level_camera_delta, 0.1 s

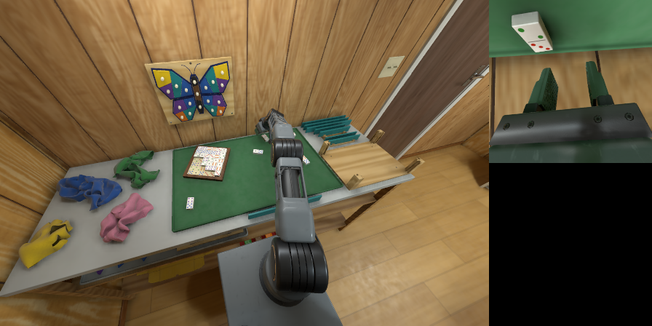R 98 613 814, -29 81 50, -87 0 -49, 42. Base. Camera 689, 0 75 67, 100 0 0

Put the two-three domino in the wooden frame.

R526509511501507500500 B500500500
